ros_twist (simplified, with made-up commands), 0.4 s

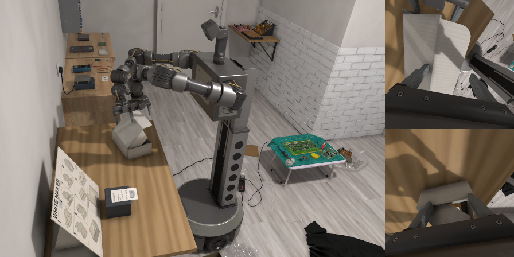R 548 -143 81, -8 37 -93, -98 -20 0, 84. L 474 -34 184, -17 -4 -98, -96 -20 17, 98. Base. Camera 847 1538 1139, -34 -77 -53, -93 36 8

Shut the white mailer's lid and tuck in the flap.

right_twist: {linear: {x: 0.000, y: 0.000, z: 0.000}, angular: {x: 0.00, y: 0.00, z: 0.00}}
right_gripper: {position: 0.084}
left_twist: {linear: {x: -0.009, y: -0.002, z: -0.008}, angular: {x: -0.01, y: 0.04, z: 0.01}}
left_gripper: {position: 0.098}
cmd_vel: {linear: {x: 0.000, y: 0.000}, angular: {z: 0.000}}
